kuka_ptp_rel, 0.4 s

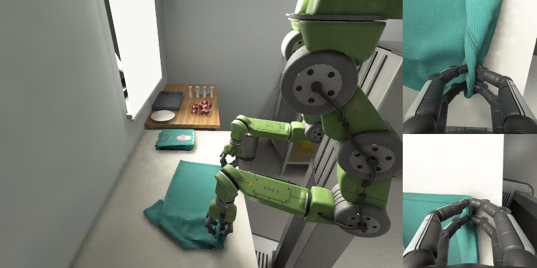R joints -6 -24 -13 129 151 98 -35, 285 -173 27, 17 3 -98, -97 -19 -17, 0, tips 18 -7 144, 18 7 145, -18 8 145, -18 -7 144. L joints -5 -46 18 118 30 -102 46, 237 190 39, 9 2 -100, -98 -17 -9, 0, tips 19 8 145, 18 -8 144, -18 -8 144, -18 8 144. Torso joints 825. Base. Camera 158 609 711, 28 -80 -53, -94 -33 1

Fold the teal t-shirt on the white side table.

R: PTP_REL {A1 -0.20, A2 -0.09, A3 -0.12, A4 -0.33, A5 0.20, A6 -0.77, A7 1.02}
L: PTP_REL {A1 1.96, A2 3.42, A3 0.72, A4 -3.49, A5 1.75, A6 -2.70, A7 -0.94}
L: GRIP(0.0)
